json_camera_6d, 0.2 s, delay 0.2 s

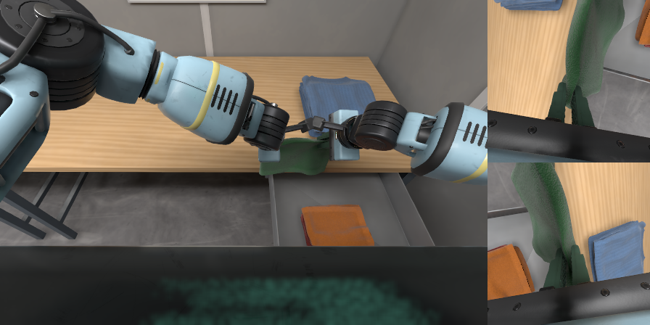R 213 -55 622, -17 5 98, 0 -100 5, 10. L 75 -51 623, 16 5 99, 0 100 -6, 10. Base. Head 0 52. Camera 1434, 0 -62 -79
{"right": {"position": [0.213, -0.055, 0.622], "rotation": [-0.986, -0.008, -0.167, 0.000, -0.999, 0.051], "gripper": 0.010}, "left": {"position": [0.075, -0.051, 0.623], "rotation": [0.987, -0.009, -0.162, 0.000, 0.998, -0.055], "gripper": 0.010}, "base": [0.000, 0.000, 0.000], "head": [0.000, 0.908]}

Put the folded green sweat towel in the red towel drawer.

{"right": {"position": [0.213, -0.055, 0.621], "rotation": [-0.986, -0.005, -0.166, -0.003, -0.999, 0.046], "gripper": 0.006}, "left": {"position": [0.074, -0.051, 0.623], "rotation": [0.987, -0.011, -0.160, 0.002, 0.999, -0.052], "gripper": 0.007}, "base": [-0.002, -0.061, 0.000], "head": [-0.001, 0.908]}
